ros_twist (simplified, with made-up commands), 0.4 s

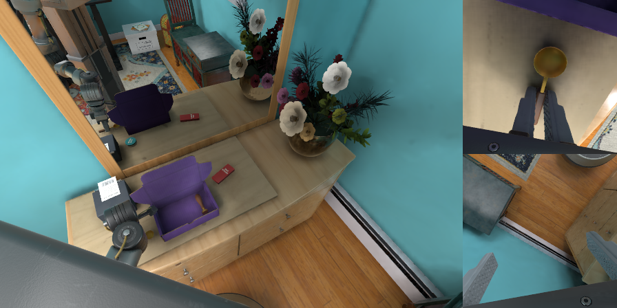R 377 -509 1229, 0 0 -100, 0 100 0, 110. L 268 413 762, -6 10 -99, -69 -72 -3, 12. Base. Head 16 52. Camera 122 21 1583, 59 17 -79, 28 -96 0

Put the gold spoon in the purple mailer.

right_twist: {linear: {x: 0.000, y: 0.000, z: 0.000}, angular: {x: 0.00, y: 0.00, z: 0.00}}
right_gripper: {position: 0.110}
left_twist: {linear: {x: 0.003, y: 0.001, z: 0.041}, angular: {x: 0.00, y: 0.00, z: -0.09}}
left_gripper: {position: 0.000}
cmd_vel: {linear: {x: 0.000, y: 0.000}, angular: {z: 0.000}}
head: {pan: 0.00, tilt: 0.00}
